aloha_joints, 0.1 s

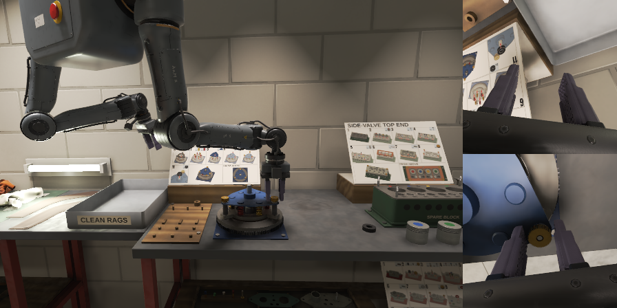R joints 1 -1 15 88 45 -87 87, 386 -385 114, -1 0 -100, 55 -84 0, 36. L joints -17 11 -20 128 36 -89 -21, 365 198 259, 32 -5 -95, 14 99 0, 52. Torso joints 671. Base. Camera -397 -722 419, 82 54 -18, 55 -84 -2
[-0.297, 0.196, -0.353, 2.228, 0.637, -1.558, -0.373, 0.56, 0.014, -0.024, 0.259, 1.527, 0.788, -1.525, 1.514, 0.39, 0.671, 0.000, 0.000, 0.000]

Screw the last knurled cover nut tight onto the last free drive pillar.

[-0.297, 0.197, -0.353, 2.228, 0.637, -1.557, -0.373, 0.56, -0.020, -0.021, 0.281, 1.560, 0.567, -1.530, 1.242, 0.39, 0.671, 0.000, 0.000, 0.000]
